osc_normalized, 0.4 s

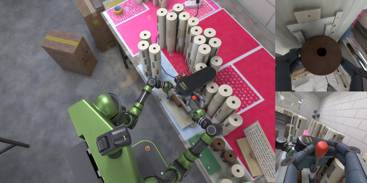R 564 116 1124, 42 91 0, 80 -37 46, 30, tips 0 -24 146, 12 23 146, -12 23 146. L 560 275 808, 29 -73 -62, 91 1 41, 74, tips 0 45 145, 12 -46 146, -12 -46 146. Base. Camera 153 -191 2319, 10 41 -91, 86 -49 -13

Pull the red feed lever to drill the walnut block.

[-0.274, -0.007, -0.167, -0.165, -0.345, 0.011, 0.52, 0.000, 0.000, 0.000, 0.000, 0.000, 0.000, 0.000, 0.000, 0.000, 0.001, 0.007, 0.000, 0.000, 0.000, 0.000, 0.06, 0.000, 0.000, 0.000, 0.000, 0.000, 0.000, 0.000, 0.000, 0.000, 0.000, 0.000, 0.000]
